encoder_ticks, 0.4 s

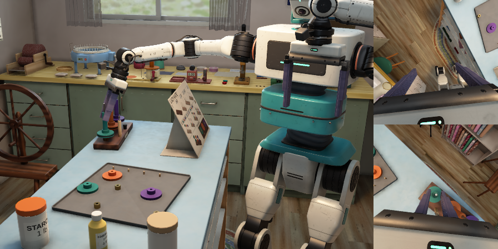R joints 109 111 -110 87 -99 65 6, 320 -717 880, 34 -18 -93, -47 -88 0, 32. L joints 122 39 -96 102 -62 98 -116, 410 161 1101, 0 0 -100, 0 -100 0, 128. Torso joints 348. Base. Camera 1489 536 1419, -77 -55 -32, -59 81 1
3291,3310,792,3036,925,2790,2113,32,3438,2490,955,3213,1337,3168,732,128,348,0,0,2048

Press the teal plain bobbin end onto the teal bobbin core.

3327,3288,914,3053,907,2950,2129,32,3436,2490,954,3214,1336,3166,732,128,350,0,0,2048
